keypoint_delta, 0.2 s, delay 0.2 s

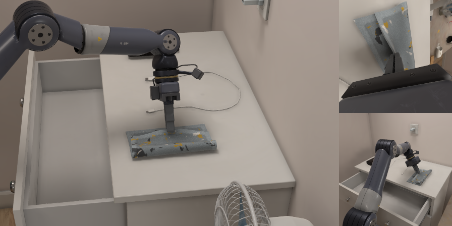R 20 910 1194, 9 86 -50, 15 -51 -85, 2. Camera 1897, 1 59 81, 100 -2 0

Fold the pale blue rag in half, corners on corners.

R497500513500499499499504506
